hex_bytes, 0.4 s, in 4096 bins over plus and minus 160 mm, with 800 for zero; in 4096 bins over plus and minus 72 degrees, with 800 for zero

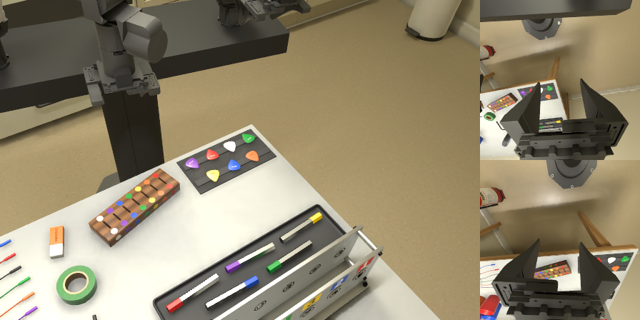R -209 598 684, 0 100 -5, 93 2 37, 75. L 66 492 833, -6 100 2, 89 5 45, 75. Camera 709, 5 76 65, 100 -6 0

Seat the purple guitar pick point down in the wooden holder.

7B981982A7D17EE816C637BF7DC80A7FF8037E60EC
